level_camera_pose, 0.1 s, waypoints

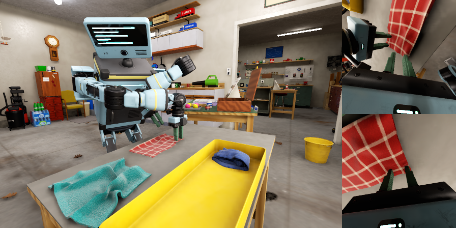R 36 288 854, 1 100 1, 64 -1 77, 32. L -68 223 912, 54 79 -29, -70 61 37, 20. Base. Camera 302, 0 18 98, 100 2 0
R509572463501600501564499577032 L483556478554579471430561537020 B500500500

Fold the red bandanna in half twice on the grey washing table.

R509573464501600501563498577033 L483556478554579472430561536020
